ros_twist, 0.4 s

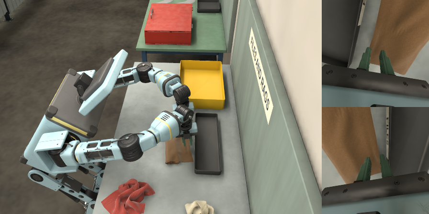R 657 -45 55, 11 1 -99, 98 14 11, 22. L 637 118 51, 10 2 -100, -99 -13 -10, 22. Base. Camera 650 -1172 1276, -8 75 -65, 100 9 -3

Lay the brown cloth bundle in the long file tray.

right_twist: {linear: {x: -0.046, y: -0.008, z: 0.013}, angular: {x: -0.02, y: 0.07, z: 0.00}}
right_gripper: {position: 0.043}
left_twist: {linear: {x: -0.043, y: -0.013, z: 0.015}, angular: {x: -0.01, y: 0.07, z: 0.00}}
left_gripper: {position: 0.040}
cmd_vel: {linear: {x: 0.000, y: 0.000}, angular: {z: 0.000}}
